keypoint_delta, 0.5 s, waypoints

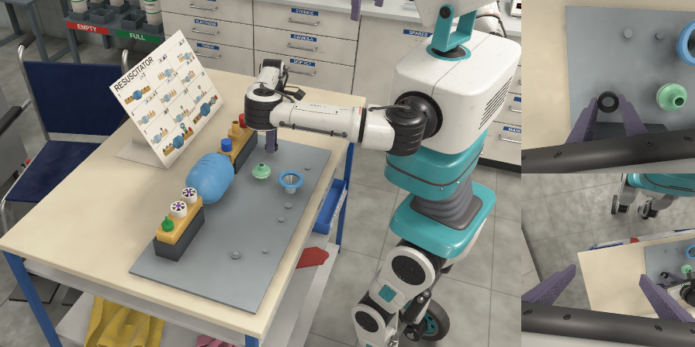R 314 581 1469, 0 100 0, -64 0 -77, 128. L 26 936 1274, 0 100 0, -19 0 -98, 41. Base. Camera 984, -1 64 77, 100 1 0

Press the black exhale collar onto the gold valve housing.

R500500500 L461398492511500510492499492 B499500500
